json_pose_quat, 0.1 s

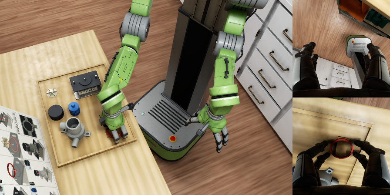R 550 52 29, -1 0 -100, 24 97 0, 66, tips 18 -41 147, 18 41 147, -18 41 147, -18 -41 147. L 365 343 147, 0 0 -100, 0 -100 0, 126, tips 18 74 147, 18 -74 147, -18 -74 147, -18 74 147. Base. Camera 889 462 1114, -42 -33 -84, -68 73 5
{"right": {"position": [0.550, 0.052, 0.029], "rotation": [0.003, -0.119, -0.993, -0.001], "gripper": 0.066, "thumb": [0.018, -0.041, 0.147], "index": [0.018, 0.041, 0.147], "middle": [-0.018, 0.041, 0.147], "ring": [-0.018, -0.041, 0.147]}, "left": {"position": [0.365, 0.343, 0.147], "rotation": [0.000, -1.000, 0.000, 0.000], "gripper": 0.126, "thumb": [0.018, 0.074, 0.147], "index": [0.018, -0.074, 0.147], "middle": [-0.018, -0.074, 0.147], "ring": [-0.018, 0.074, 0.147]}, "base": [0.000, 0.000, 0.000]}

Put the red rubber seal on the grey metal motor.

{"right": {"gripper": 0.059, "thumb": [0.018, -0.036, 0.147], "index": [0.018, 0.035, 0.147], "middle": [-0.018, 0.035, 0.147], "ring": [-0.018, -0.035, 0.147]}}
